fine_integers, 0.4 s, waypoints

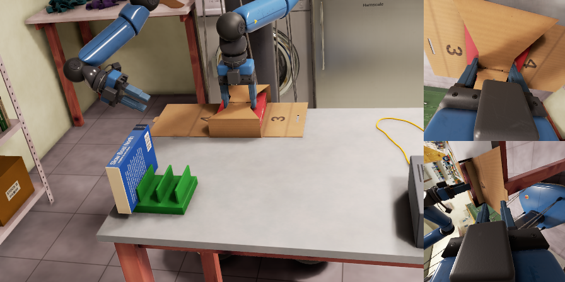R 397 -259 57, 4 86 -50, -2 -50 -86, 28. L 415 37 56, 0 0 -100, -4 -100 0, 67. Base. Camera 1681 292 700, -83 -23 -51, -19 97 -13
39740,-25936,5696,-20962,496,-321,2764,41450,3657,5551,-31368,620,14,6749,0,0,0

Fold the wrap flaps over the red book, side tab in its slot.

39747,-25936,5693,-20962,496,-319,2764,41433,3674,5521,-31365,760,16,8649,-6,11,2
